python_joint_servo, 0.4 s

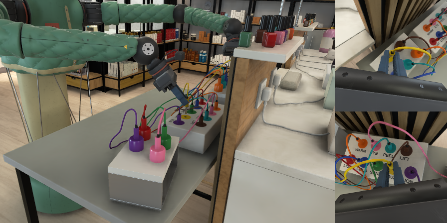R joints 87 33 -93 89 70 -48 28, 974 -36 132, 53 38 -76, 58 -82 0, 12. L joints 95 54 -99 83 105 -46 -18, 984 358 184, 48 -44 -76, -67 -74 0, 12. Torso joints 617. Camera 1424 -697 425, -57 72 -39, 77 63 4
right.servo_j([1.524, 0.579, -1.627, 1.552, 1.213, -0.832, 0.494])
right.gripper.move(0.012)
left.servo_j([1.654, 0.938, -1.723, 1.453, 1.831, -0.802, -0.321])
left.gripper.move(0.012)
torso.move(0.617)

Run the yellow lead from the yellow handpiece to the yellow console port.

right.servo_j([1.517, 0.580, -1.627, 1.554, 1.203, -0.828, 0.499])
right.gripper.move(0.000)
left.servo_j([1.648, 0.937, -1.722, 1.452, 1.828, -0.797, -0.321])
left.gripper.move(0.000)
